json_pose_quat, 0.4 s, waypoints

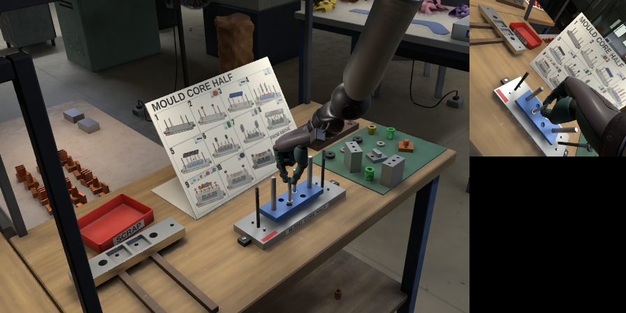R 476 325 113, 4 2 -100, 85 52 4, 0, tips 15 36 125, 16 54 126, 7 45 65, -10 42 57, -21 41 52. Base. Camera -263 855 702, 76 -41 -50, -50 -87 -6
{"arm": {"position": [0.476, 0.325, 0.113], "rotation": [0.010, 0.487, 0.873, 0.020], "gripper": 0.000, "thumb": [0.015, 0.036, 0.125], "index": [0.016, 0.054, 0.126], "middle": [0.007, 0.045, 0.065], "ring": [-0.010, 0.042, 0.057], "little": [-0.021, 0.041, 0.052]}, "base": [0.000, 0.000, 0.000]}

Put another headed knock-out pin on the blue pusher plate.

{"arm": {"position": [0.476, 0.325, 0.105], "rotation": [0.013, 0.487, 0.873, 0.024], "thumb": [0.017, 0.045, 0.122], "index": [0.018, 0.044, 0.123], "middle": [0.007, 0.044, 0.065], "ring": [-0.011, 0.042, 0.057]}}
